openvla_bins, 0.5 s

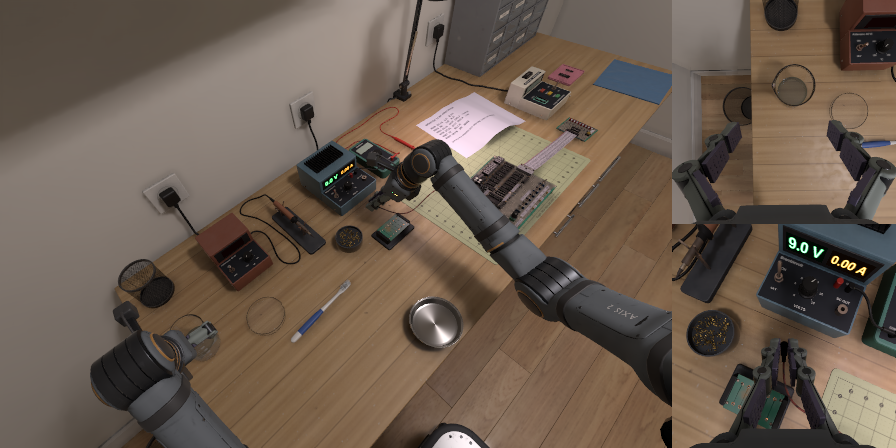R 100 -56 879, -42 34 84, 41 -76 51, 10. L -273 232 591, -20 30 93, 73 -59 35, 106. Camera 730, -9 -59 -80

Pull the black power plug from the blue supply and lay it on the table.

129 133 135 128 128 128 0 128 128 128 128 128 128 255
